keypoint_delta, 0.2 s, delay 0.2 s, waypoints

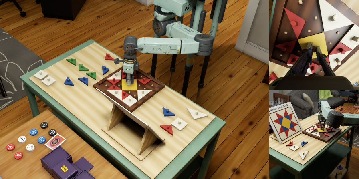R 7 1161 1281, -1 100 0, -23 0 -97, 10. Base. Camera 2038, 2 69 72, 100 -3 0

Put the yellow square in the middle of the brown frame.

R501501500503499513497499487 B499500500
